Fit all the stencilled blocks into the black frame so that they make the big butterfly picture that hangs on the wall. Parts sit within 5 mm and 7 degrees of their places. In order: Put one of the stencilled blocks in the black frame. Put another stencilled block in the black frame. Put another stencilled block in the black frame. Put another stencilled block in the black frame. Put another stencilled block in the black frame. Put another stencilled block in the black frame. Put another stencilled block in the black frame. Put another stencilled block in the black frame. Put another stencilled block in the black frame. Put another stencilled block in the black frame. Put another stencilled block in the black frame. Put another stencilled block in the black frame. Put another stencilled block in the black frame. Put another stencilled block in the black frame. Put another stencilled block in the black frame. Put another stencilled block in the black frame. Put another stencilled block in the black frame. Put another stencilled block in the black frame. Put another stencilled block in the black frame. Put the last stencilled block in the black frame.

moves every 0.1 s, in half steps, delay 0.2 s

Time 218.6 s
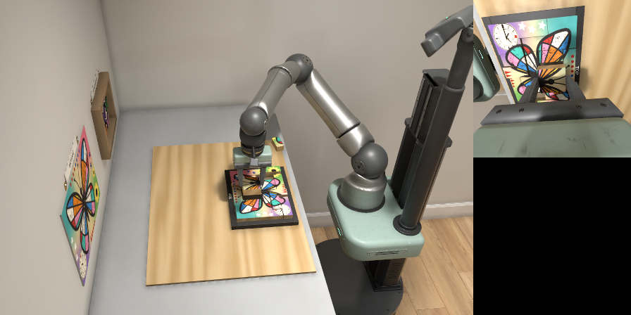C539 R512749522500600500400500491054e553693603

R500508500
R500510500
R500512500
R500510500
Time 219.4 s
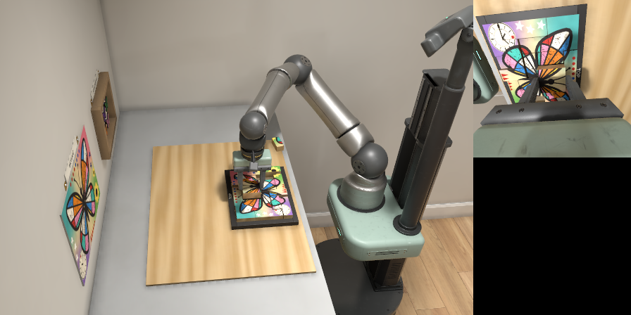C539 R512753522500600500400500491054e552694603

R500508500
R500510500
R500512500
R500510500e495510502
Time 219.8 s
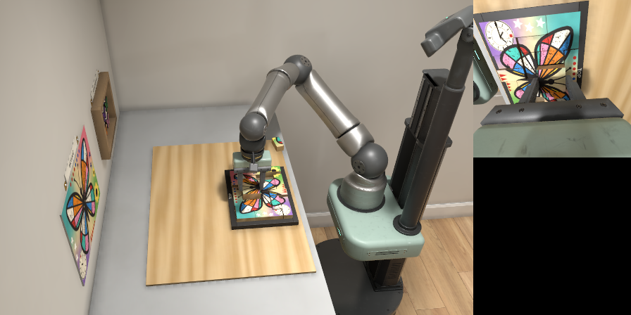C539 R512755522500600500400500491054e552695603

R500510500
R500508500
R500506500
hold
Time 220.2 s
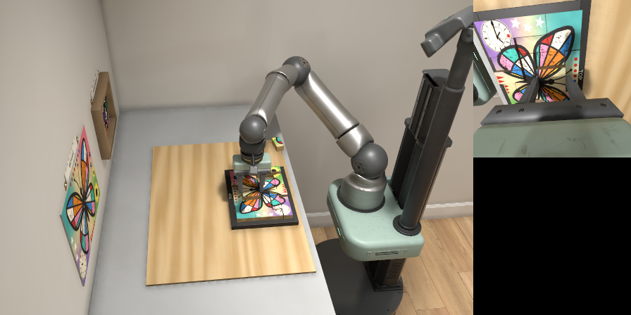C539 R512757522500600500400500491054e551696604

R500502500
hold
hold
R500500500500500500510
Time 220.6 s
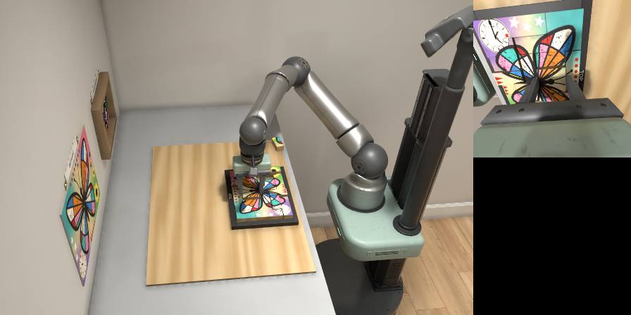C539 R512758522500600500400500491054e551697604

R500500500500500500508
hold
hold
hold
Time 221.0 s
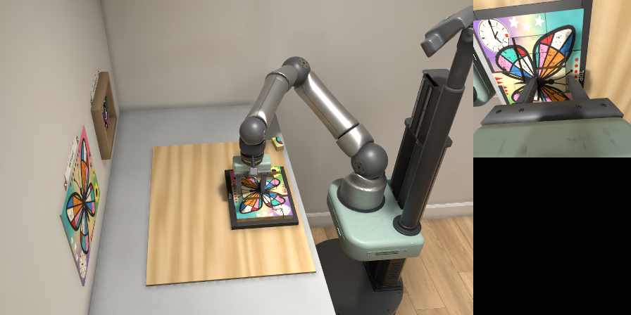C539 R512758522500600500400500491062e551697604

hold
R500488500
R503476504500502500506
R510468525500512500500
R521464553500524500500
R533472583500540500500e578486554
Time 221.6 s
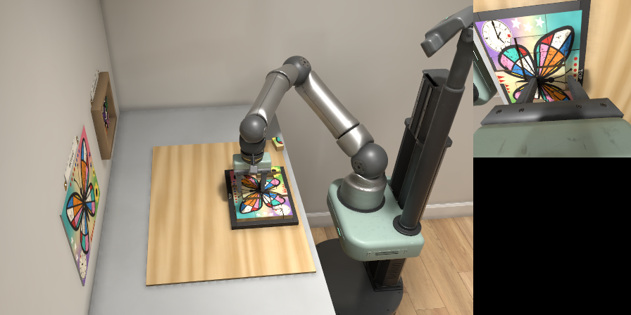C539 R513754523500600500400500493068e554694605

R540486601500554500500e598492563
R541496604500562500500e608490557
R540498597501566498500e608488543
R536500591501568498500e604488533
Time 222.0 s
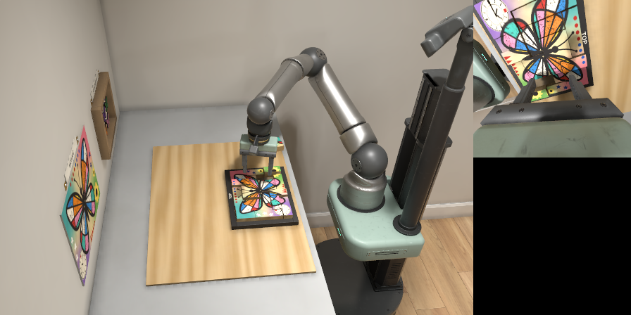C539 R520749542500600500404500527068e575692618

R537500589500568500500e604488524
R538500592500568500500e605492517
R537502598501568498500e606496511
R539506603501562498500e605504509
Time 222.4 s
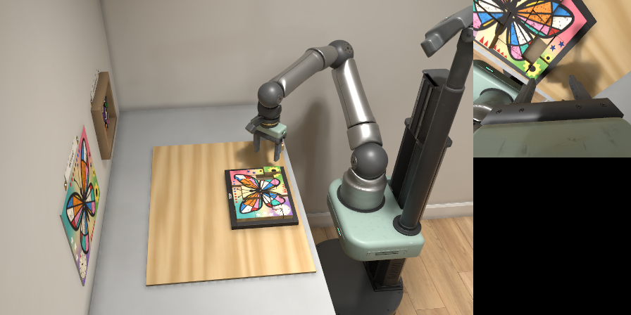C539 R528749562500600500430500571068e599690624

R542510602500554500500e599510506
R534520581500538500500e575514505
R520528554502522501500
R509524527503510499500
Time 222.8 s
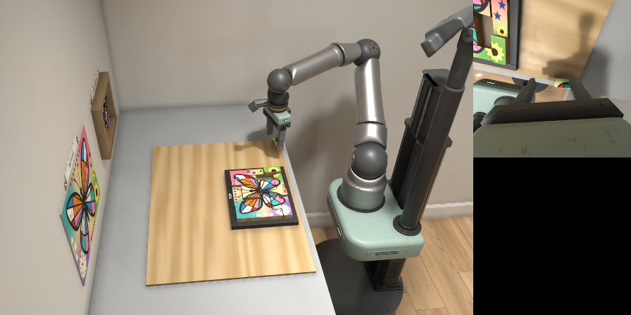C539 R537751584500600499468501595068e620692625

R505514509
R499506502500500500500
hold
hold
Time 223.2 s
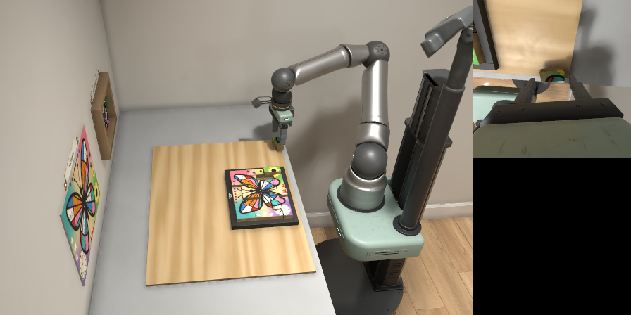C539 R539755590500600500475500597068e622693625

hold
hold
R500508500
R500518500500498500500
R498520499
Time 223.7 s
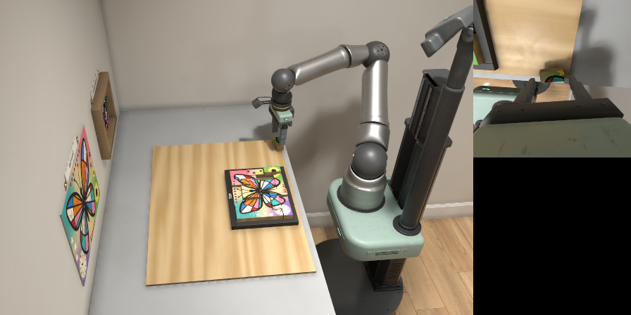C539 R539756590500600500474500597068e622693626

R500518500
R500512500
R500508500
hold
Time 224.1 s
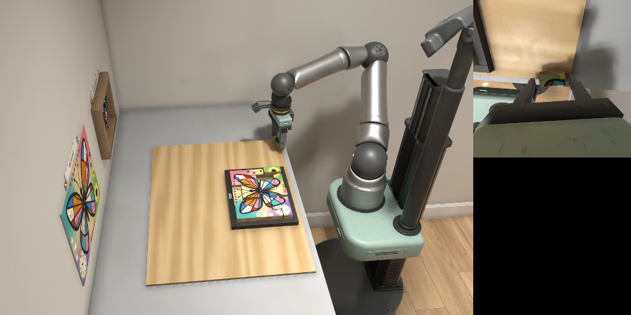C539 R539760590500600500474500596068e621694626

hold
R500500500500500500480
hold
hold
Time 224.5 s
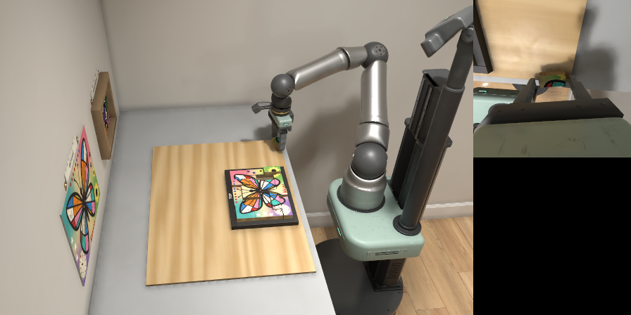C539 R539760590500600500474500596063e621694626

hold
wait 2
R500492500
R499480497500502500500
R496460489500518500500
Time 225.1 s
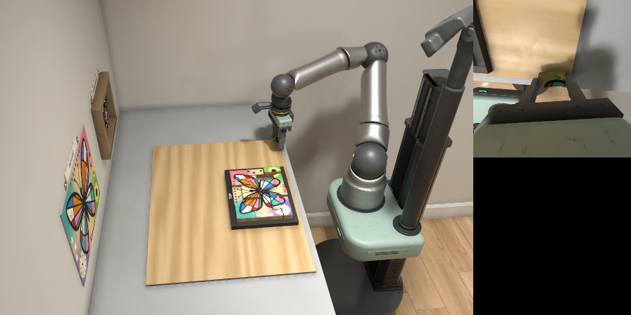C539 R539760590500600500474500596054e621694626

R494442479500536500500e499460470
R489444459500550500500
R483458443500560500500
R481474438500564500500
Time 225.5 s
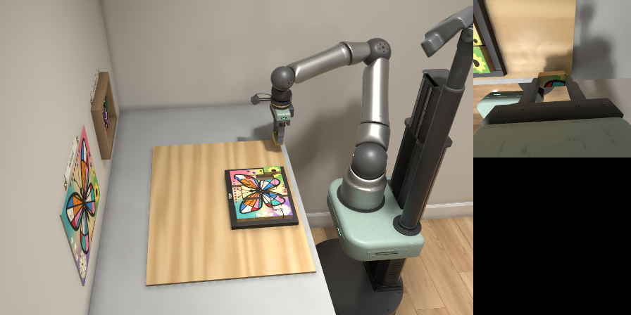C539 R538749585500600500498500600054e621685620

R481486442500564500500
R482494445498564499500
R484498446497564501500
R486500447499566502500
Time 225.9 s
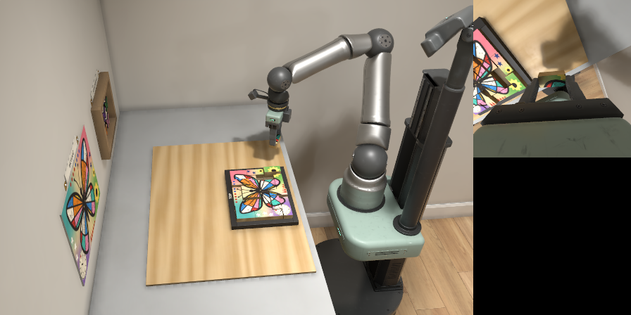C539 R534745571501600500545499589054e616671605

R486500447500566500500
R483500443500564500500
R482502440500564500500
R480506430500564500500
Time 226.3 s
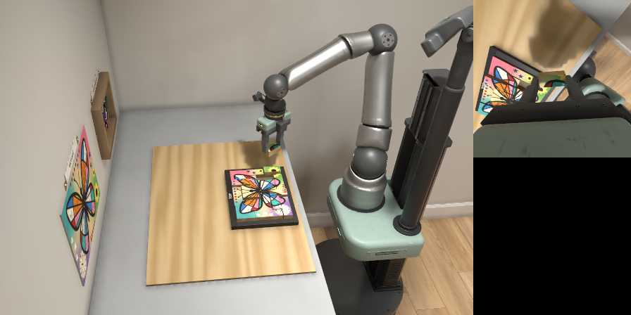C539 R530745559500600500583500556054e612660588

R478510425499562502500
R480518435499548502500
R486522455499530502500
R492518476500514500500
